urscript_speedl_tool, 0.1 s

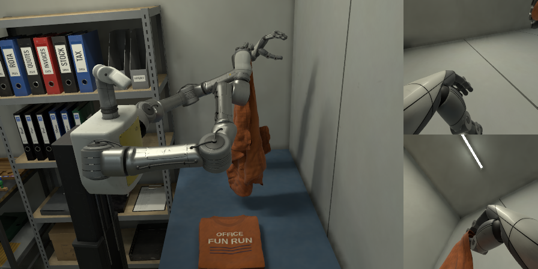R 172 237 1434, 37 -20 91, -7 -98 -19, 0, tips 17 41 135, 25 54 136, 6 53 136, -11 52 132. L 352 266 1574, 85 17 -49, -15 99 8, 75, tips 11 -5 134, 25 -97 136, 6 -96 135, -11 -97 131. Base. Camera 1077, -3 40 92, 100 7 0

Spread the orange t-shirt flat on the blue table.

speedl(in_tool([0.000, 0.000, 0.000, 0.00, 0.00, 0.00]), a=5) # right
rq_move(255) # right
set_thumb([0.000, 0.000, 0.000]) # right
set_index([0.000, 0.000, 0.000]) # right
set_middle([0.000, 0.000, 0.000]) # right
set_ring([0.000, 0.000, 0.000]) # right
speedl(in_tool([0.000, 0.000, 0.000, 0.00, 0.00, 0.00]), a=5) # left
rq_move(70) # left
set_thumb([0.000, 0.000, 0.000]) # left
set_index([0.000, 0.000, 0.000]) # left
set_middle([0.000, 0.000, 0.000]) # left
set_ring([0.000, 0.000, 0.000]) # left
set_base([0.000, 0.000, 0.00])
